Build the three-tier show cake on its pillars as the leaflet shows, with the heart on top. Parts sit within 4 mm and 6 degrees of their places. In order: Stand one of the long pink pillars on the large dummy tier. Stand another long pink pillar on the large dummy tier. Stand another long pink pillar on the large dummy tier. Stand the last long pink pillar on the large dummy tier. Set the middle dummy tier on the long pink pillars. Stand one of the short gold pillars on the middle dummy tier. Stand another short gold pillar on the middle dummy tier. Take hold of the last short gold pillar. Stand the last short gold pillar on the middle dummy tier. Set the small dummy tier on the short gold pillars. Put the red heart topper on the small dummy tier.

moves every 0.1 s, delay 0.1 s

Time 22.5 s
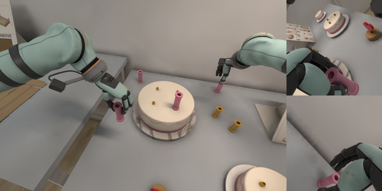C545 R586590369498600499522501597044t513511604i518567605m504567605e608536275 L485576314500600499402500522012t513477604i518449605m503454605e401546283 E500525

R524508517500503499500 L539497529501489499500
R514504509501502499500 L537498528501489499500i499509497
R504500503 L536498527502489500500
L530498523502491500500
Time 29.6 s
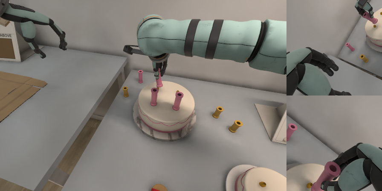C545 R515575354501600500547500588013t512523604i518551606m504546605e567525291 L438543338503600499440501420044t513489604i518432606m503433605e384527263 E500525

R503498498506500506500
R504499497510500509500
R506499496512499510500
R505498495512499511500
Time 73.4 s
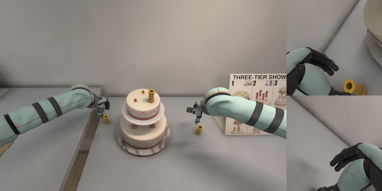C538 R562614353498600500521500598044t513511605i518568605m503567605e612564278 L451621369500600500474500403044t513489605i517433606m504432605e401568287 E500525

R516513499500502499500
R507505499
R501500499
hold
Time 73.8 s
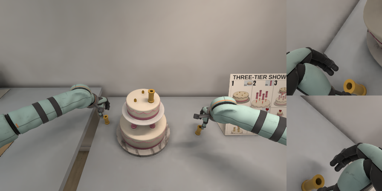C538 R570621353499600500525500597044t513511605i518568605m503567605e614567275 L451621369500600500474500403044t513489605i517433606m504432605e401568287 E500525

hold
R499501499t500505500i500496500m500495500
R499507499t500506500i500495500
R499514499500501499500i500495500m500495500
R499519499t500505500i500495500m500495500
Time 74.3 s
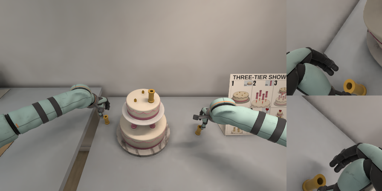C538 R569623353500600500525500597038t513514605i518565605m503564605e614568275 L451621369500600500474500403044t513489605i517433606m504432605e401568287 E500525

R499520499t500505500i500495500m500495500
R500516499t500505500i500495500m500495500
R500511499t500505500i500496500m500495500
Rt500506500i500496500m500495500
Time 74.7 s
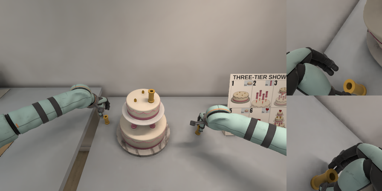C538 R569632353500600500526500597026t513520605i518558605m503558605e612572275 L451621369500600500474500403044t513489605i517433606m504432605e401568287 E500525

Rt500506500i500495500m500495500
Rt500506500m500494500
Rt500501500i500499500m500494500
Rt500504499i500499500m500499500
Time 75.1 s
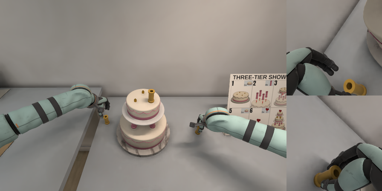C538 R569633353500600500526500597016t513525605i518554606m503552606e612573275 L451621369500600500474500403044t513489605i517433606m504432605e401568287 E500525

Rt500509497i500495498m500498498
Rt500513496i499493498m500497498
R500495499
R500484499
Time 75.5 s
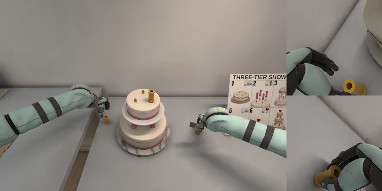C538 R569633353500600500526500597014t513526605i518554605m503551605e612573275 L451621369500600500474500403044t513489605i517433606m504432605e401568287 E500525

R500472499t501511497i500493498
R499460498500499500500t501512497i500492498
R499451499500498500500
R500448499500497500500t501513496i499491498m501496498
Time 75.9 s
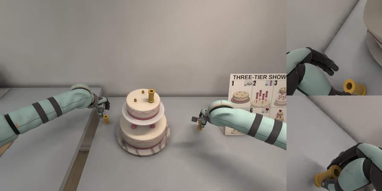C538 R569622353500600500525500597014t513527605i518554605m503551606e614568275 L451621369500600500474500403044t513489605i517433606m504432605e401568287 E500525

R500447499500497500500t501515495i499491497m501495498
R500447499500497500500
R499447499499497500500
R496448499499497500500
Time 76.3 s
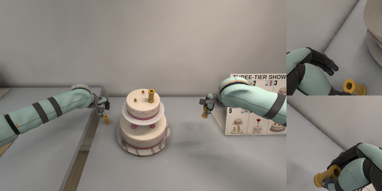C538 R569599353500600501521499598013t513527605i517554605m504551606e616557275 L451621369500600500474500403044t513489605i517433606m504432605e401568287 E500525

R490449499500497500500
R481453498500497500500
R471458498500497500500
R462465499500496500500
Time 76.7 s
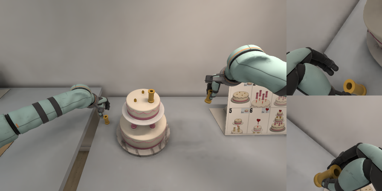C538 R565578353500600500516500599013t513527605i517554605m504551606e613547277 L451621369500600500474500403044t513489605i517433606m504432605e401568287 E500525

R456473498500496500500
R453480498500497500500
R451483498500497500500
R451484497500497500500
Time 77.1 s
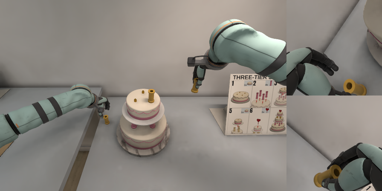C538 R546566353500600500511500599013t513527605i517554605m504551606e602541286 L451621369500600500474500403044t513489605i517433606m504432605e401568287 E500525

R451484497501497501500
R451484497501497501500
R451485497500497500500
R451485498500497500500
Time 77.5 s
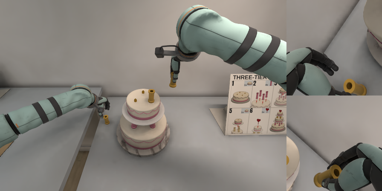C538 R524559352500600500506500600013t513527605i517554605m504551606e587535294 L451621369500600500474500403044t513489605i517433606m504432605e401568287 E500525

R451488498501497501500
R451497497501496501500
R456509497501496500500
R469524498501496500500
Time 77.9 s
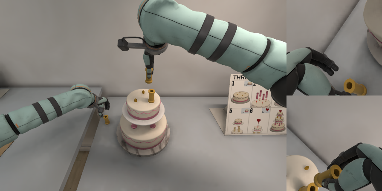C538 R502556352500600500501500600013t513527605i517554605m504551606e568531298 L451621369500600500474500403044t513489605i517433606m504432605e401568287 E500525

R482532498500497501500
R492529498500498501500
R499518499
R501507498
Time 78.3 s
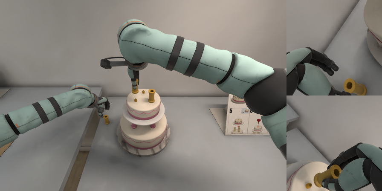C538 R492568351500600500497500600013t513527605i517554605m504551606e562538300 L451621369500600500474500403044t513489605i517433606m504432605e401568287 E500525

R501501498500499500500
hold
hold
hold
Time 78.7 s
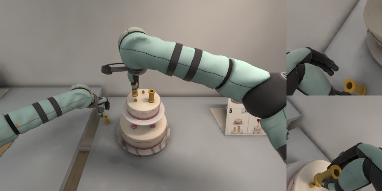C538 R492570351500600500496500600013t513527605i517554605m504551606e562540300 L451621369500600500474500403044t513489605i517433606m504432605e401568287 E500525

R501501498501500500500
R501503497502500500500
R502503496502501499500
R502504497
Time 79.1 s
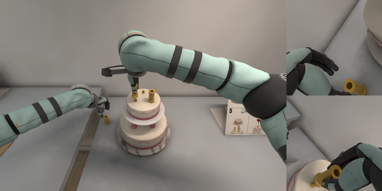C538 R492572351501600502496498600013t513527605i517554605m504551606e562540300 L451621369500600500474500403044t513489605i517433606m504432605e401568287 E500525

R501504497501500499500
R501504497
R501503498501500500500
R501504498
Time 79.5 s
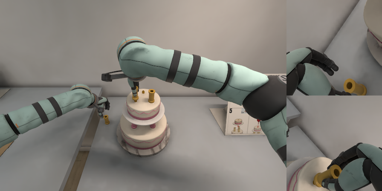C538 R492574350502600503496497600013t513527605i517554605m504551606e563541300 L451621369500600500474500403044t513489605i517433606m504432605e401568287 E500525

R501504498
R501504499
R501504499
R501504499
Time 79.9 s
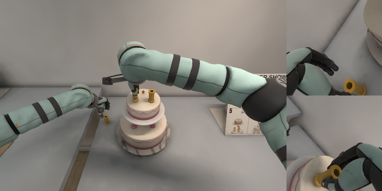C538 R492577350502600503497497600013t513527605i517554605m504551606e563543300 L451621369500600500474500403044t513489605i517433606m504432605e401568287 E500525

R501503498
hold
hold
hold
Rt501509498i500494499m500497499 L500501499t500496500i500505500m500505500
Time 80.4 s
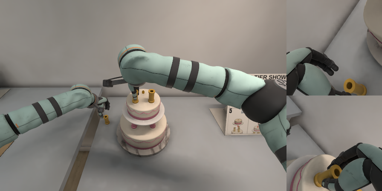C538 R492578350502600504496497600013t513527605i517554605m504551606e563544301 L451621369500600500474500403044t513489605i517433606m504432605e401568287 E500525

Rt500501500i500499500m500499500 L500508499
Rt500499500i500501500m500501500 L501515499t500495500i500505500m500505500
Rt500499500i500501500m500502500 L501520500t500495500i501506500m500505500
Rt500498500i500502500m500502500 L500520500t500495500i501506500m500505500
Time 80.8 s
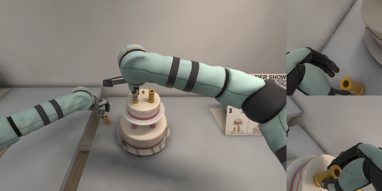C538 R492578350502600503496497600016t513526605i518555606m504552606e563544301 L451625369500600500474500403036t513486605i517437606m504437605e402570287 E500525

Rt500498500i500503500m500503500 L501517498t500495500i500506500m500505500
Rt500492500i500507500m500507500 L501511498t500494500i500506500m500505500
Rt500488500i500512500m500512500 Lt500494500i500506500m500505500
R501494499t500484499i500515499m500516499 Lt500494500i500507500m500505500
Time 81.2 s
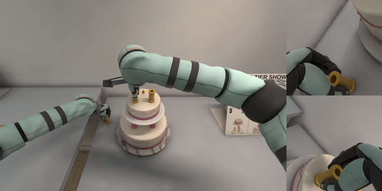C538 R492578350502600503496497600023t513522605i518559606m504556606e563544300 L451633369500600500474500403023t513480605i518445606m504443605e404575286 E500525

R501483499t500483499i500517499m500517499 Lt500494500i500507500m500505500
R505472499500502500500t500482500i500517500m500517500 Lt500499499i500501499m500505500
R516467498500506500500t500484499i500513500m500516500 Lm500505500
R529473498500509500500t500489499i500505500 Lt501492498i499507498m500501499
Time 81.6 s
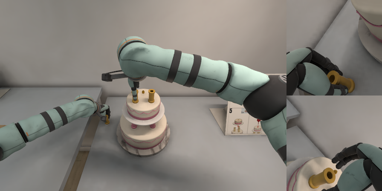C538 R493572350502600503498497600064t512502605i518580606m503577605e563540300 L451633369500600500474500403016t512477605i518449606m504449606e404575286 E500525

R542491498500509500500i500502499 Lt501487497i499510498m500502498
R551506499500510500500 L501494499t501485496i499511497
R554511499500510500500 L501484499
R554512498499510500500 L501471499500501500500t502486497m500503499
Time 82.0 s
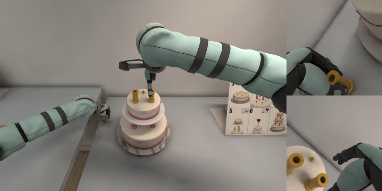C538 R510567350502600503512496599081t512491604i518584606m503587605e576536298 L451633370500600500474500403014t512476605i518450606m504449605e404574287 E500525

R554512498499510500500 L500458499500504500500t502486497
R554511498500510500500 L500450499500507500500i499511497
R554511498500510500500 L500447499500509500500t502484495i499512496
R553512498499510500500 L501447498500511500500t502483495m500504498
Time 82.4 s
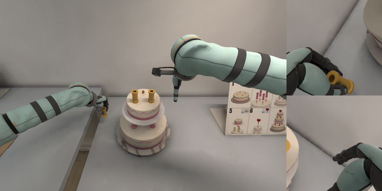C538 R534573350502600503527497596081t512491604i518583606m503587605e593538291 L451617370500600500469500405014t512476605i518450606m504449605e400567287 E500525

R552512499499510499500 L501447499499512500500i499513495
R553511499500510499500 L503447499499512500500t502483495
R553511498500510500500 L508448498500512500500
R553511497500510500500 L516451497500513500500
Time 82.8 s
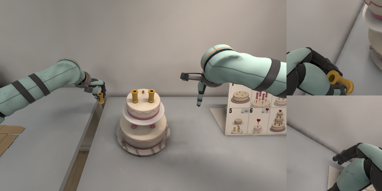C538 R557579350502600502541497591081t512491604i518583606m503587605e607540282 L451594369500600500453500412013t512476605i517450606m503449605e400556288 E500525

R553511495500510500500 L528459496500514500500
R552512493499510500500 L539468495500514500500
R552512491499510500500 L545479494500513500500
R551511488500510500500 L549487494500512500500
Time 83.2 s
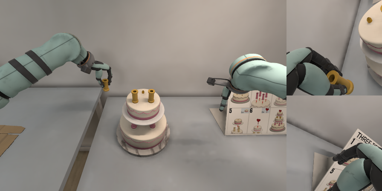C538 R581585348502600501554498584081t512491604i518583606m503587605e618542272 L463576368500600500435500424013t511476605i517450606m503449605e407549292 E500525

R550511484500510500500 L551491493500512500500
R549511481500510500500 L550493493500511500500
R547511478500510500500 L548494493500510499500
R546511476500510499500 L542495494501509499500
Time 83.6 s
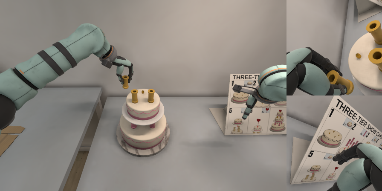C538 R603591342501600500567499574081t512491604i518583606m503587605e626541259 L485572366499600499422499437013t511476605i517450606m503449605e422547298 E500525

R546511475500510499500 L531495495501507500500
R546510475500510500500 L518496496500505500500
R545510475500510500500 L507497497
R545511475500510500500
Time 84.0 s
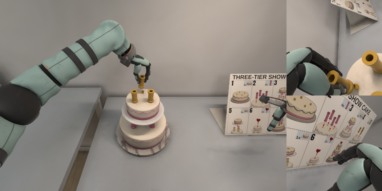C538 R624597331501600500577499563081t512491604i518583606m503587605e630538246 L499570365499600499416499446013t511476605i517450606m503449605e433546300 E500525

R546511474500510500500 L498499499
R546511474500510500500
R546511475500510500500
R546510475500510500500
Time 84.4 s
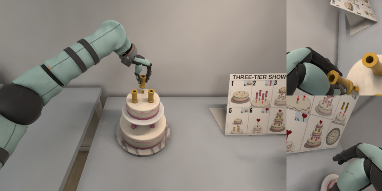C538 R645603321501600500586499551081t512491604i518583606m503587605e631534237 L500570365500600500416500446013t511476605i517450606m503449605e433546301 E500525

R546510475500510500500
R545512475500510499500
R541517477500510499500
R532520482500509500500
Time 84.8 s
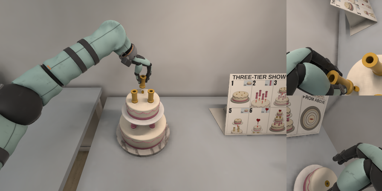C538 R666609310500600500593500537081t512491604i518583606m503587605e631533233 L500570365500600500416500446013t511476605i517450606m503449605e433546301 E500525

R518521490500507500500
R506516495500505499500
R500507498
hold
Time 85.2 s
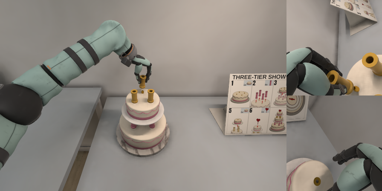C538 R675618305500600500596500527081t512491604i518583606m503587605e632537235 L500571365500600500416499446013t511476605i517450606m503449605e433546300 E500525

L499498498
hold
L499499498
L499502498499500499500
L499504498497499498500
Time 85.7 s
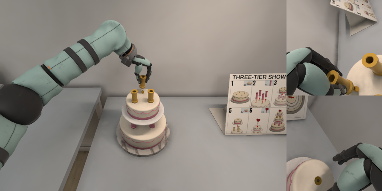C538 R675618305500600500596500526081t512491604i518583606m503587605e632538236 L500571365500600500416500446013t511476605i517450606m503449605e433546301 E500525

L499504498496499499500
L499503498497500499500
L499503498498500499500
L498504498498500499500
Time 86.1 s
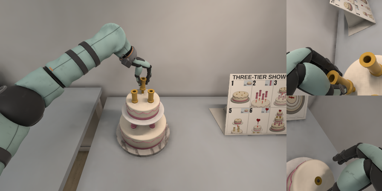C538 R675618305500600500596500526081t512491604i518583606m503587605e632538236 L500573364502600495416499446013t511476605i517450606m503449605e434548301 E500525

L498504499
L499504499
L499504498
L499504498
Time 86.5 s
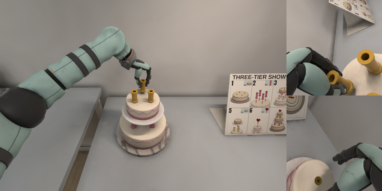C538 R675618305500600500596500526081t512491604i518583606m503587605e632538236 L500575364502600493416498446013t511476605i517450606m503449605e434549301 E500525

L499504499
L499504499
L499502498
hold
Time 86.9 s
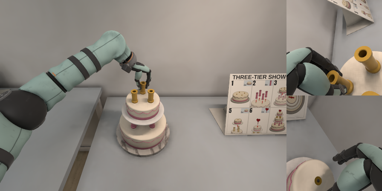C538 R675618305500600500596500526081t512491604i518583606m503587605e632538236 L500578364502600493416498446013t511476605i517450606m503449605e434551301 E500525

hold
hold
Rt500499500i500506498m500501500
Rt500493497i500512495m500505498
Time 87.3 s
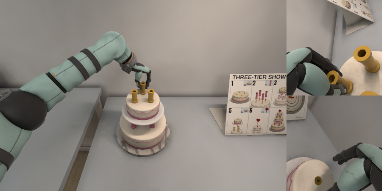C538 R675618305500600500596500526081t512491604i518583606m503587605e632538236 L500578364502600493416498446013t511476605i517450606m503449605e434551301 E500525

Rt500486493i500518491m500513494
Rt499482489i500520488m500518490
Rt500485488i500517488m500517488
Ri500512491m500512491
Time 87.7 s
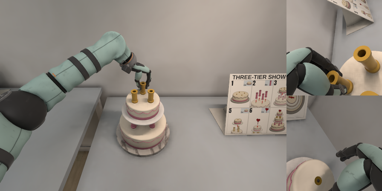C538 R675618305500600500596500526081t512478597i517598600m503599600e632538236 L500578364502600493416498446013t511476605i517450606m503449605e434551301 E500525

Ri500508492m500506495
hold
Ri501504495
R499499499t500502503i500491506m500497503
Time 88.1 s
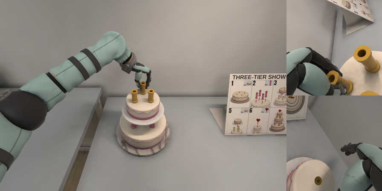C538 R675618305500600500596500526081t512470589i517610591m503611591e632538236 L500578364503600493416498446013t511476605i517450606m503449605e434551301 E500525

R498505498t500508507i500489508m500491507
R498512498t500511509i500491506m500488509
R498517498500500501500i500493504m500494504
R499519498m500495504
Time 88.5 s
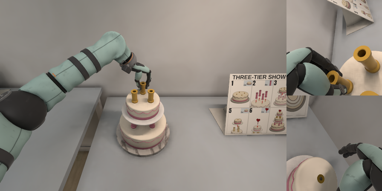C538 R675622305500600500596500526081t512476595i518601597m503603597e632539237 L500578364503600493416498446013t511476605i517450606m503449605e434551301 E500525

R499517499t501497498i500498501m500499499
R499511499t500494496i500500501m500498501
R499505499t500500499i500500501
R499500499t500503502
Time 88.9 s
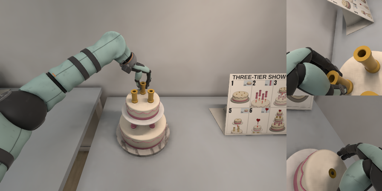C538 R675629304499600500596501526081t513477597i517598599m503599599e632543239 L500578364502600493416498446013t511476605i517450606m503449605e434551301 E500525

Rm500499501
Rt500502501i500498500
Rt500505501i500495501m500497501
Rt500501500i500500499m500499500
Rm500501500
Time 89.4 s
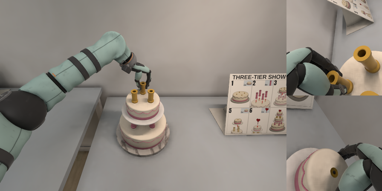C538 R675630304499600500596501526081t513483599i517594600m503597601e633544239 L500578364502600493416498446013t511476605i517450606m503449605e434551301 E500525

hold
Rt500499500m500501500
Ri500501500
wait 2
Rt500505503i500497503m500494503 Lt501491498i500506498m500502499
Ri500496503 Lt500499500i500501500m500501500
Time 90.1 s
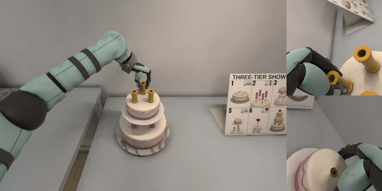C538 R675630304499600500597501526081t513481599i517597599m503598601e633544239 L500578364502600493416498446013t511476605i517450606m503449605e434551301 E500525

Ri500493504m500495503 Lt500501500i500499500m500499500
Rt500504502i500491504m500495502 Lt500501500i500498500m500498500
Rt500501500i500497501m500495501 Lt500501500i500498500m500497500
R498498499t500501500m500495501 Lt500502500i500497500m500497500
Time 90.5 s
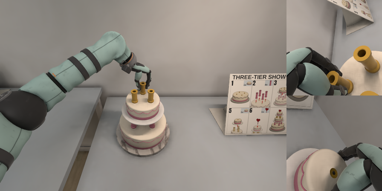C538 R675630304500600500597501526081t513485601i517593603m503591604e633543239 L500578364502600493416498446017t511478605i517448606m503448605e434551301 E500525

Rm500495500 Lt501507499i500490499m500492500
Rm500494500 Lt501508499i500488499m500490500
Rm500495500 Lt501505499i500491499m500493500
Rm500494500 Lt501502500i500496500
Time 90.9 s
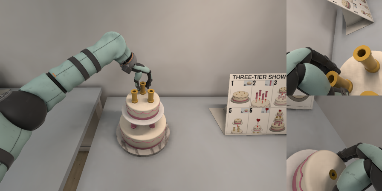C538 R675630304500600500597500526081t513484601i517592603m503584605e633543239 L500578364502600493416498446030t512483605i517440606m503440605e434551301 E500525

Ri500498501m500499501
Rt500507502i500493502m500498500
Rt500514503i500490503m500495500 Li500501500
Rt500518504i500487504m500493500
L499499499500499500500
hold
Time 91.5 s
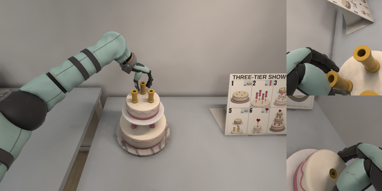C538 R675630304500600500596500526081t513489602i518590604m503583605e633543239 L500578364502600493416498446036t512485605i517436606m503437605e434551301 E500525

R500493499
R499484499
R497472500501498500500
R494460501501494501500
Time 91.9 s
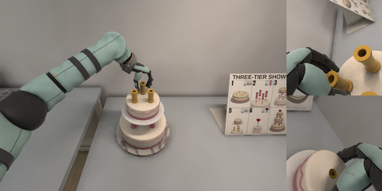C538 R675627304500600500597501526081t513488602i518591604m503583605e632542238 L500578364502600493417498445036t513485605i517437606m503437605e433551301 E500525

R485457502501490502500
R471461505501487502500
R462466508501485502500 L499492498
R459469510501484503500 L499480499
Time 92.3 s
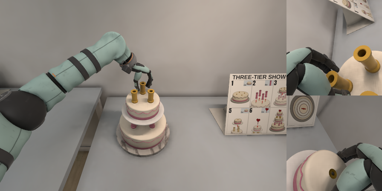C538 R668611306498600501592502539081t513488602i518591604m503583605e631532231 L500578364502600493417498445036t513485605i517437606m503437605e433551301 E500525

R458471510501485504500 L499467498500503500500
R458471509501485504500 L500456494500509500500
R457470509501485504500 L501453487501514500500
R457470509501485504500 L501458477501516500500
